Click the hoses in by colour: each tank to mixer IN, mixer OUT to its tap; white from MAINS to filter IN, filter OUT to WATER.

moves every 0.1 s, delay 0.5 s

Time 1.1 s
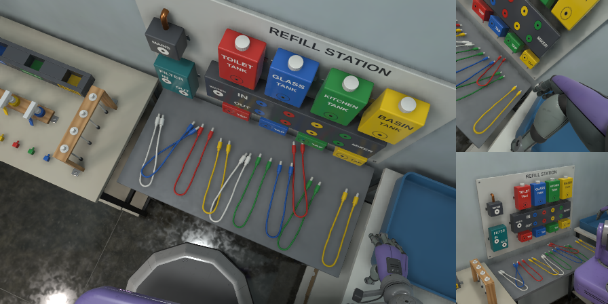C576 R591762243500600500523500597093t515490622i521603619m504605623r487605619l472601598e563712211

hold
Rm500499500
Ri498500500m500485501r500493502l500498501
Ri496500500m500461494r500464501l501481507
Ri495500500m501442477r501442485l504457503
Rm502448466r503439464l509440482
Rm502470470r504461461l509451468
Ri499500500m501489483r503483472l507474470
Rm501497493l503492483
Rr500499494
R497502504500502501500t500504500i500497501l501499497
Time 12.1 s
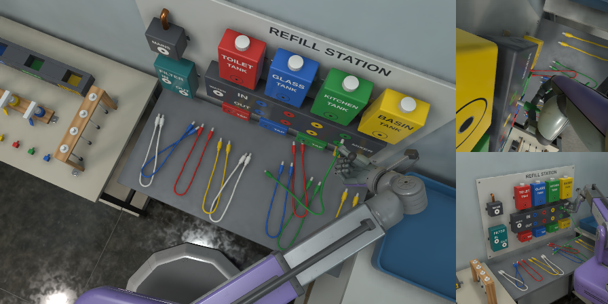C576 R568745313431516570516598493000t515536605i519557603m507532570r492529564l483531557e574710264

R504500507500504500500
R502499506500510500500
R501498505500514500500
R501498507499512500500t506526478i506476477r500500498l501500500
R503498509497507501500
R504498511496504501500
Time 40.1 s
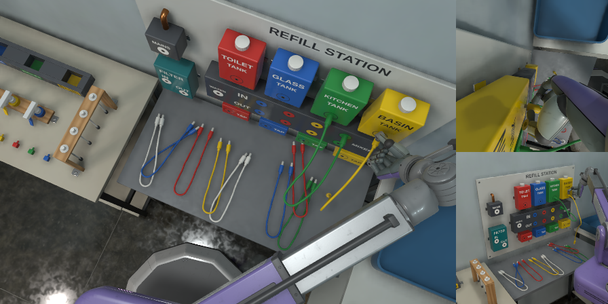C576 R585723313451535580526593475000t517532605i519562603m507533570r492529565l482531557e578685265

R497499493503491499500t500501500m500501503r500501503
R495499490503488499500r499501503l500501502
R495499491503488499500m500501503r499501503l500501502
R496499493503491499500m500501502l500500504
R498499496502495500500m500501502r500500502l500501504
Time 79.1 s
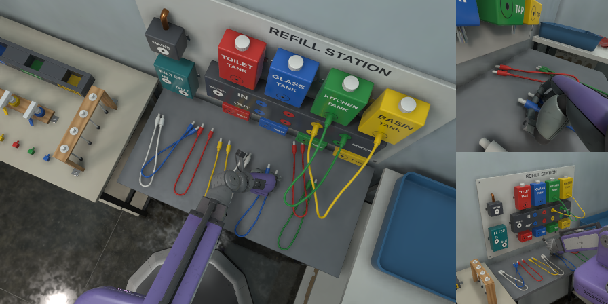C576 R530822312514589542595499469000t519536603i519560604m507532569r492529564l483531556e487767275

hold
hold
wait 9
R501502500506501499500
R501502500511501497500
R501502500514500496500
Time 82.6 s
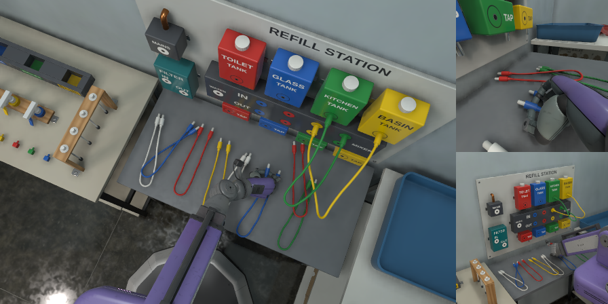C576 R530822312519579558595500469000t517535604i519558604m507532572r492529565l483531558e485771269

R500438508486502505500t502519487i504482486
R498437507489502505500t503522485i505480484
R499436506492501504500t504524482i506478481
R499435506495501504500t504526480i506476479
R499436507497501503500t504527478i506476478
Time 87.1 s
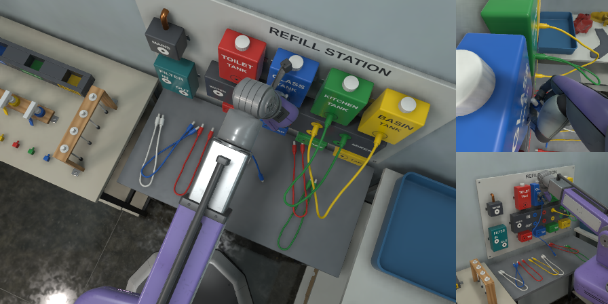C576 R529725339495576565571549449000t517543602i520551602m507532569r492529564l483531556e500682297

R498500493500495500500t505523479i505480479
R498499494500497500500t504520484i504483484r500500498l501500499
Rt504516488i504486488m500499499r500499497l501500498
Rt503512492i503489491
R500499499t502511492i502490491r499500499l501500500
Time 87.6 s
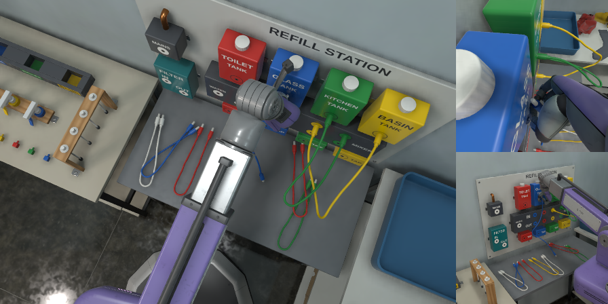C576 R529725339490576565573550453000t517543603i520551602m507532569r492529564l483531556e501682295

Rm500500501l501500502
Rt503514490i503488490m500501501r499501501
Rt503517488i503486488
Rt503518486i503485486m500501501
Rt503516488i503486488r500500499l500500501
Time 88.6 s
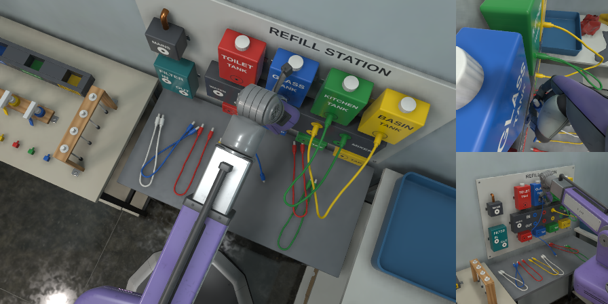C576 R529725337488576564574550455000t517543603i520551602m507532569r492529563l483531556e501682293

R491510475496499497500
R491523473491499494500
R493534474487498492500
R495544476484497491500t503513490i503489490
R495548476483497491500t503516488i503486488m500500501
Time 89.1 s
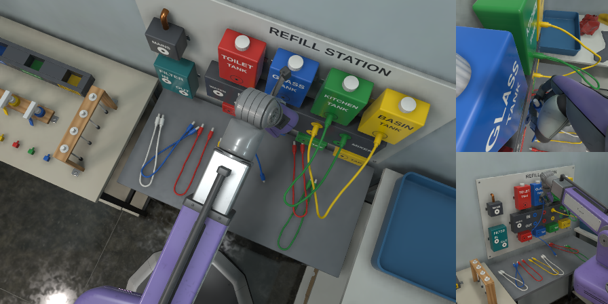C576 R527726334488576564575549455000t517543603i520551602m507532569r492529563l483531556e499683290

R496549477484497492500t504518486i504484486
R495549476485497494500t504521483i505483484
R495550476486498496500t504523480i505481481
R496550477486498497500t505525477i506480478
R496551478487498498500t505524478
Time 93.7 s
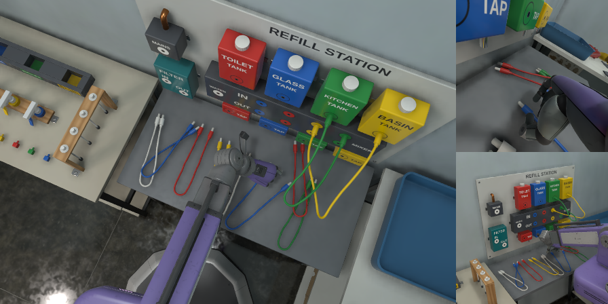C576 R527816314510596527594500466010t518527604i518568605m506536587r492531578l482532570e486759284

R501502499502502499500
R502505499505506498500
R503510500508510496500
R504513500509512495500
R504516500507510496500
R502515500504507498500
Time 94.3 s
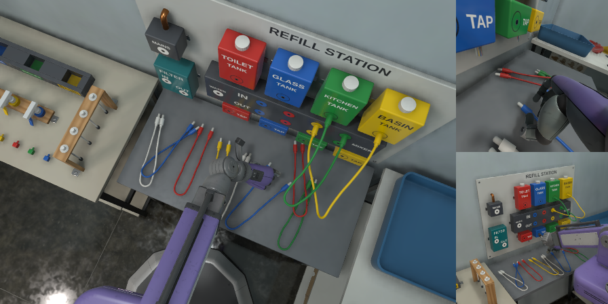C576 R527815314512593533594500465010t518527604i518568605m506536587r492531578l482532570e485759282

R501512500502503499500
R500507500
R500503499
R500501499
hold
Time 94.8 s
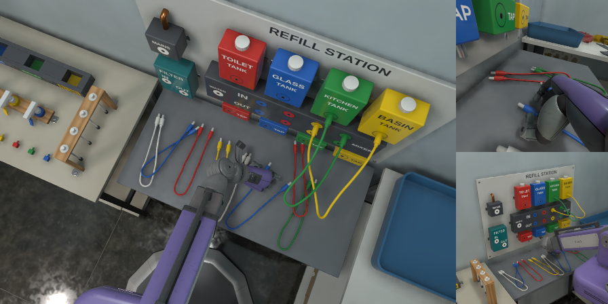C576 R529821314524588542587499451010t518527604i518568605m506536587r492531578l482532570e484768284

Ri499500501
hold
Rt500503500i500498501
Rt500505500i501496500
hold
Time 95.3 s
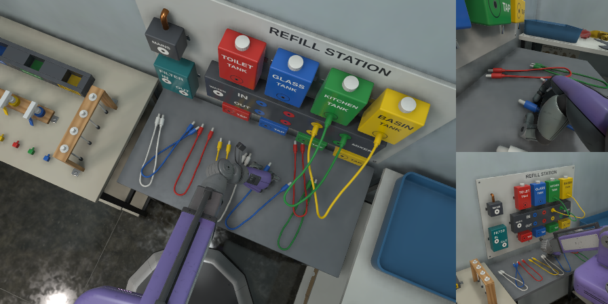C576 R529823314525587542586499450010t518527604i518568604m506536587r492531578l482532570e483770284

Ri500496500
Rt499502500i500496500
Ri500496499
Rt499502500i500496499
Rt500503500i501496499
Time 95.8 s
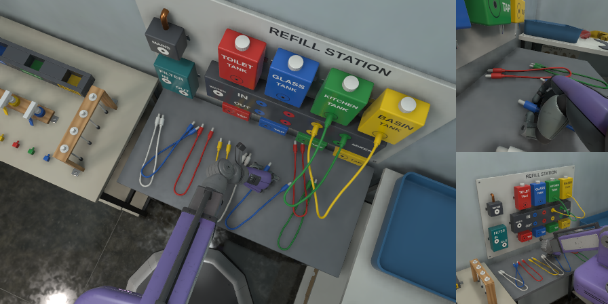C576 R529824314525587542586499450005t518531604i518565605m506536587r492531578l482532570e483770284

Rt500501500i500499500
Rt501510495i502490494m500499498r500500498l500500499
Rt502521488i504481486m500498496r500499496l501499497
Rt502524485i505478483m500498496l502499496
R500497500t502520488i504482487m500498496r500499496l502500496
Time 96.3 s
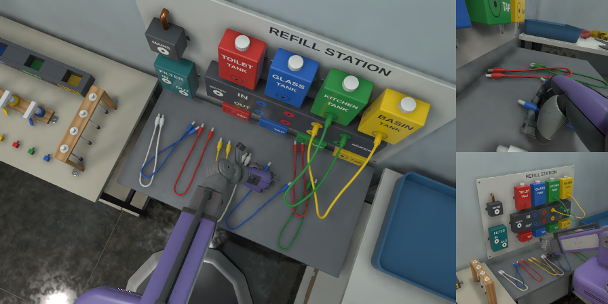C576 R529824315525587542586499450000t518533604i519560604m506536587r492531578l482532570e483770284

R500493500t502519489i504484489m500498496r500499496l502500496
R501483500499500501500i503484489m500498496r500499496l501499496
R501469501497500501500t501514492i502488492m500499496r500499496l501499496
R502454503495500502500t501513492m500499496r500499496l500499496
R502444505493499504500t501514491i502486491m500499496r500499496
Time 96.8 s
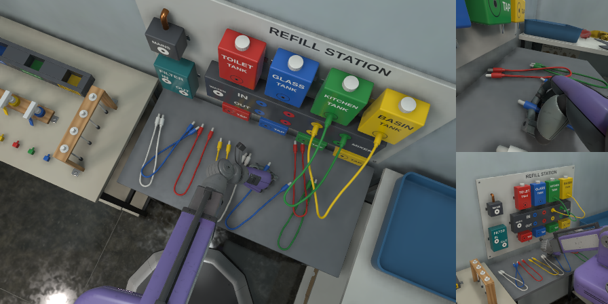C576 R529823314525587542586499450000t518535604i519558603m507534583r492530575l483531566e483769284

R502438506493498505500t503517488i501484488m500499496r500499496l500500498
R501436506494497504500t504520486i502482486m500499496r500499496l500501498
R502435506495497503500t504522483i504480484m500500497r500500496
R502434506496497503500t503524481i505478482m500500497l500501499
R501436506498498503500t504526479i506477480m500501498
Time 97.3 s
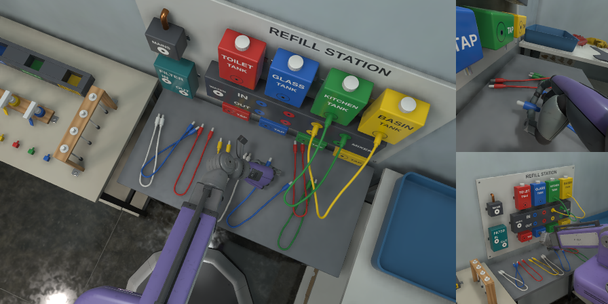C576 R529806316522590536587499450000t517535605i521558604m507532576r492528569l484530560e485754286

R500435506499497502500m500501498r500501498
R500435507501497503500m500501498r500501498
R499436507503497505500r500501498
R497438507505498509500
R495440507508498513500
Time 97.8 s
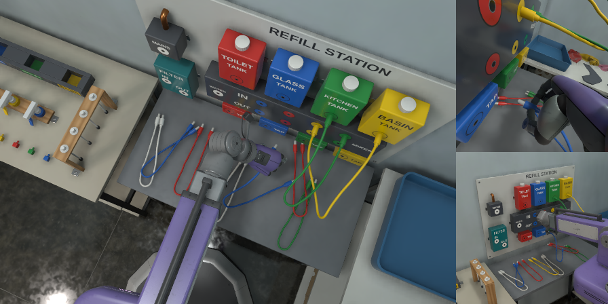C576 R529774319514594530589501454000t518536605i519558603m507532571r492528565l483531557e487725290

R495445508511498518500
R495451508514499523500
R497462509513499522500
R500473512510499518500
R503486513506499511500
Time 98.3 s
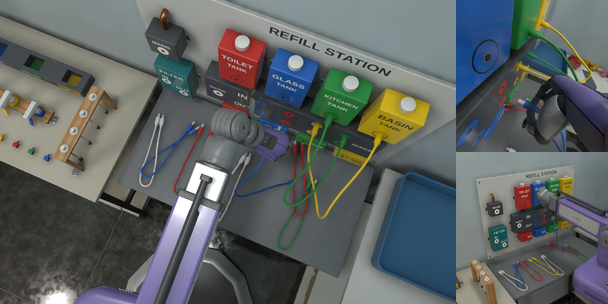C576 R527743322501593536590515458000t518536605i519558603m507533570r492529564l483531557e491697290

R504494512503500505500
R503498508
Rt503524479i506478481r499500498l501500500
R501500500t502521484i504481486m500499499l500500499
Rt501517487i503485489m500499498r500499497l500500498
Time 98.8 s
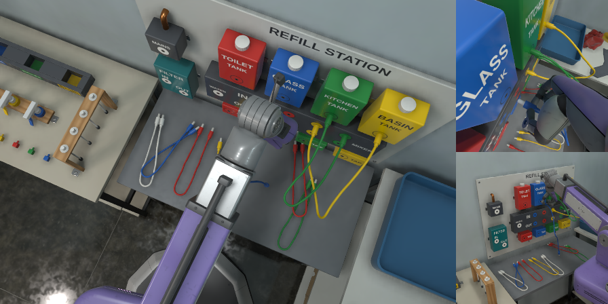C576 R525725329473581551580548466000t518536605i519558603m507533570r492529564l483531557e503680288

Rt501512491i503488493
Rm501500500l501500500
Rm500501501l501500501
Ri503487492r499501500l501500502
hold
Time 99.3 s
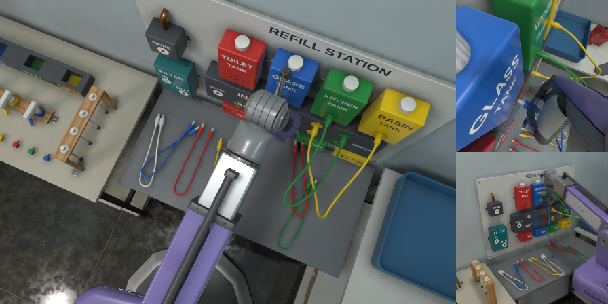C576 R526725331472581552580550466000t518536605i519558604m507532569r492529563l483531555e504680290

hold
hold
hold
hold
hold
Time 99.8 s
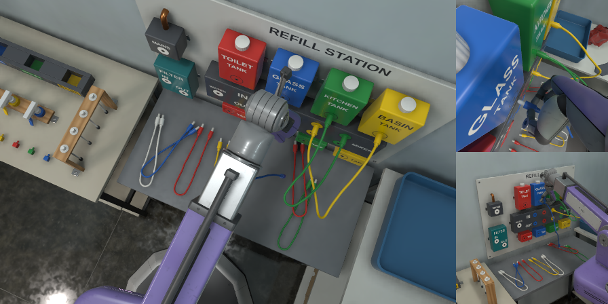C576 R526725331472581552580550466000t518536604i519559604m507532569r492529563l483531556e504680290

hold
hold
hold
hold
hold
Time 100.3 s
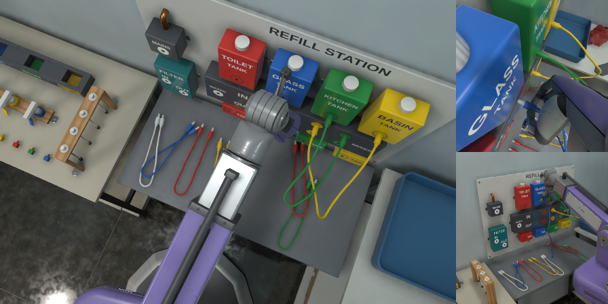C576 R526725331472581552580550466000t518536604i519559604m507532569r492529563l483531556e504680290

hold
hold
hold
hold
hold
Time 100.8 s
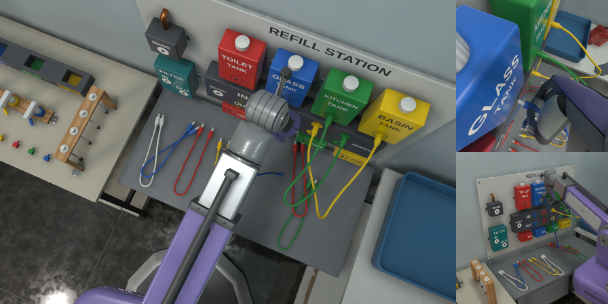C576 R526725331472581552580550466000t518536604i519559604m507532569r492529563l483531556e504680290

hold
hold
hold
hold
hold
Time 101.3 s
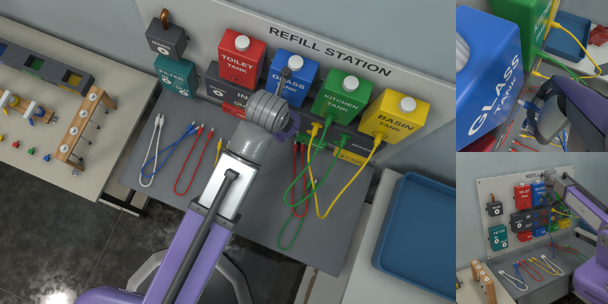C576 R526725331472581552580550466000t518536604i519559604m507532569r492529563l483531556e504680290

R501499500501499500500
R501498501502498500500
R502498502503498499500
R503498503503498499500
hold
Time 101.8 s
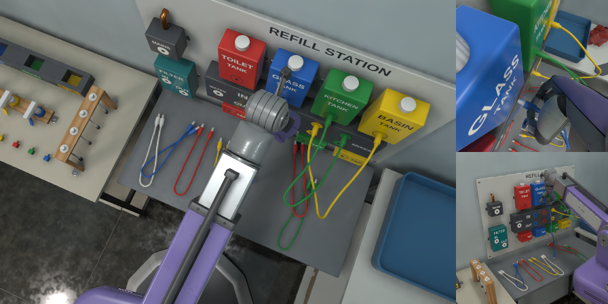C576 R526725331472581552580550466000t518536604i519559604m507532569r492529563l483531556e504680290

hold
hold
R500499500t501512492i503487490r500500499
hold
hold
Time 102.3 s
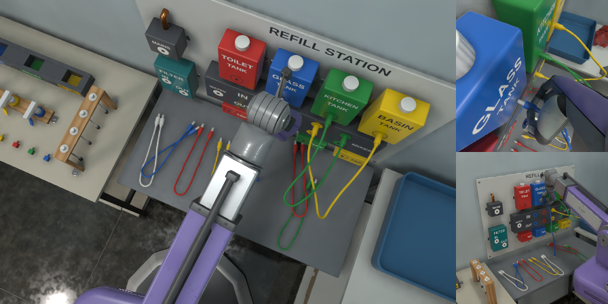C576 R527725332471579555581550470000t518536604i519559604m507532569r492529563l483531556e505680289

hold
hold
hold
hold
hold
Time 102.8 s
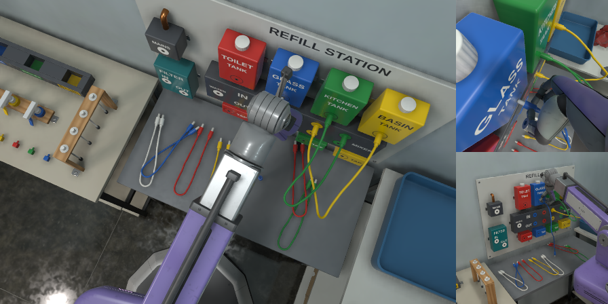C576 R527725332471579555581550470000t518536604i519559603m507532569r492529563l483531556e505680289

hold
hold
hold
hold
hold
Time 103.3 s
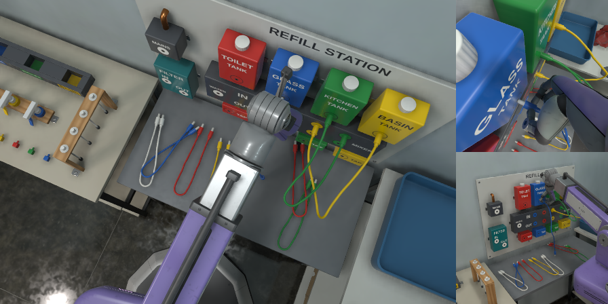C576 R527725332471579555581550470000t518536604i519559603m507532569r492529563l483531556e505680289

hold
hold
hold
hold
hold
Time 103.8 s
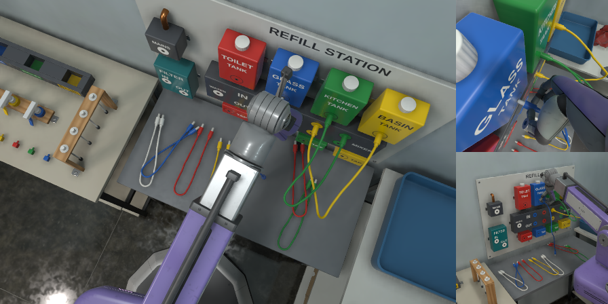C576 R527725332471579555581550470000t518536604i519559603m507532569r492529563l483531556e505680289

hold
hold
hold
hold
hold
R501500500
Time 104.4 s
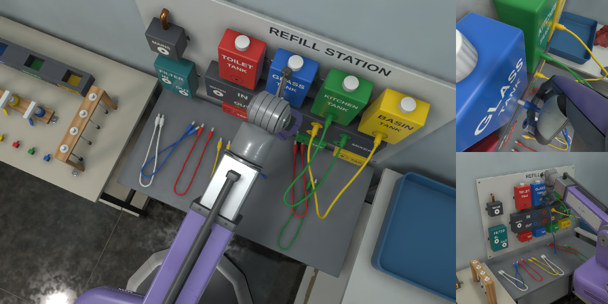C576 R527725332471579555581550470000t518536604i519559603m507532569r492529563l483531556e505680289

R502500502
R502499504
R502499505
R502499504
R502499504t503515490i503485490
Rt504517488i504483488
Rt504520486i504481486
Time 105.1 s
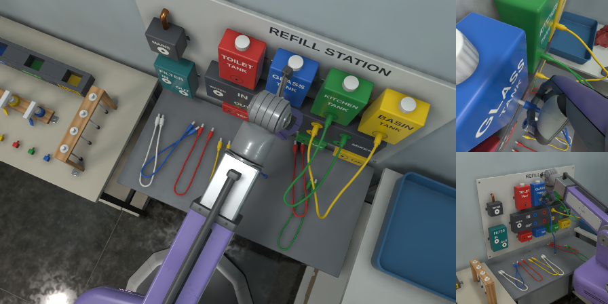C576 R527725333471579555581550470000t518536604i519559603m507532569r492529563l483531556e505680290

Rt504522483i505479483
Rt505525481i506477481
Rt505526480i506477480
hold
Rt506526479
